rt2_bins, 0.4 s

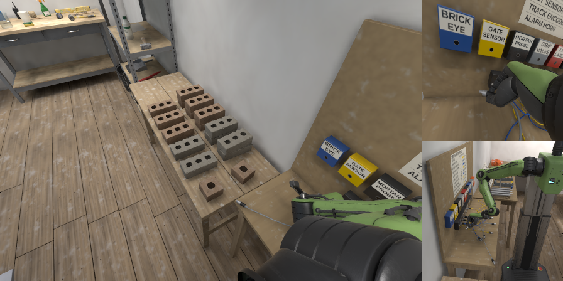R 162 -564 972, 20 -43 -88, -48 -82 30, 3, tips 15 34 125, 16 59 126, 6 45 62, -10 43 55. Base. Head -34 46. Camera 117 -46 1624, 58 -39 -72, -56 -83 0

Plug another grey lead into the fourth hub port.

0 128 128 128 128 128 128 255 128 128 128 128 128 128 128 128 128 128 128 128 142 126 78 128 128
